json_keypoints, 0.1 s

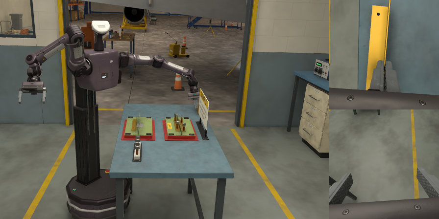R 227 -670 316, 59 -54 -60, -67 -74 2, 110. L 539 608 33, 33 -19 -93, -81 -56 -17, 2. Base. Camera 1780 -1650 853, -54 78 -31, 82 58 3
{"right": {"points": [156.3, -605.3, 387.5, 270.7, -622.1, 315.0, 184.0, -718.9, 317.0]}, "left": {"points": [499.1, 631.0, 144.4, 529.8, 602.2, 31.5, 547.3, 614.2, 35.3]}, "base": [0.0, 0.0, 0.000]}

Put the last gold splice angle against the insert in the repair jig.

{"right": {"points": [155.9, -605.4, 387.5, 270.4, -622.1, 315.1, 183.7, -718.9, 316.9]}, "left": {"points": [497.0, 616.4, 176.4, 528.5, 588.1, 63.7, 544.7, 599.3, 67.2]}, "base": [0.0, -0.1, 0.000]}
